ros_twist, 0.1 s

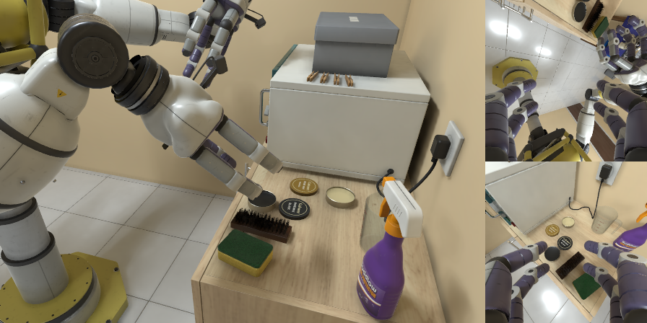R 874 31 169, 45 55 -70, 79 -62 1, 84, tips 29 -55 234, 29 54 235, -29 54 235, -29 -54 235. L 634 252 284, -10 -67 -73, 49 -68 55, 139, tips 29 83 235, 29 -82 235, -29 -83 234, -29 82 235. Camera 1096 -485 501, -36 79 -51, 91 42 1

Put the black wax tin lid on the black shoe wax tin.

right_twist: {linear: {x: 0.073, y: 0.102, z: -0.038}, angular: {x: -0.16, y: 0.23, z: -0.14}}
right_gripper: {position: 0.084}
right_thumb: {thumb_x: 0.000, thumb_y: 0.000, thumb_z: 0.000}
right_index: {index_x: 0.000, index_y: 0.000, index_z: 0.000}
right_middle: {middle_x: 0.000, middle_y: 0.000, middle_z: 0.000}
right_ring: {ring_x: 0.000, ring_y: 0.000, ring_z: 0.000}
left_twist: {linear: {x: 0.020, y: -0.048, z: 0.015}, angular: {x: 0.47, y: 0.27, z: 0.46}}
left_gripper: {position: 0.140}
left_thumb: {thumb_x: 0.000, thumb_y: 0.000, thumb_z: 0.000}
left_index: {index_x: 0.000, index_y: 0.000, index_z: 0.000}
left_middle: {middle_x: 0.000, middle_y: 0.000, middle_z: 0.000}
left_ring: {ring_x: 0.000, ring_y: 0.000, ring_z: 0.000}
